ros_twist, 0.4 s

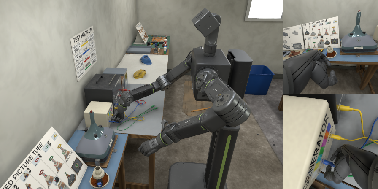R 636 4 44, 53 69 -49, 0 -57 -82, 9, tips 15 24 90, 15 55 91, 6 37 62, -8 33 55, -17 32 51. L 353 371 162, 23 -41 -88, -87 -50 0, 8, tips 15 -25 91, 15 -54 92, 5 -36 62, -9 -34 55, -18 -32 50. Base. Camera 258 1160 911, 13 -87 -48, -99 -14 -1

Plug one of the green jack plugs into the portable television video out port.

right_twist: {linear: {x: -0.077, y: -0.085, z: 0.056}, angular: {x: -0.19, y: -0.10, z: 0.21}}
right_gripper: {position: 0.009}
right_thumb: {thumb_x: 0.000, thumb_y: 0.000, thumb_z: 0.000}
right_index: {index_x: 0.000, index_y: 0.000, index_z: 0.000}
right_middle: {middle_x: 0.000, middle_y: 0.000, middle_z: 0.000}
right_ring: {ring_x: 0.000, ring_y: 0.000, ring_z: 0.000}
right_little: {little_x: 0.000, little_y: 0.000, little_z: 0.000}
left_twist: {linear: {x: 0.000, y: 0.000, z: 0.000}, angular: {x: 0.00, y: 0.00, z: 0.00}}
left_gripper: {position: 0.008}
left_thumb: {thumb_x: 0.000, thumb_y: 0.000, thumb_z: 0.000}
left_index: {index_x: 0.000, index_y: 0.000, index_z: 0.000}
left_middle: {middle_x: 0.000, middle_y: 0.000, middle_z: 0.000}
left_ring: {ring_x: 0.000, ring_y: 0.000, ring_z: 0.000}
left_little: {little_x: 0.000, little_y: 0.000, little_z: 0.000}
cmd_vel: {linear: {x: 0.000, y: 0.000}, angular: {z: 0.000}}
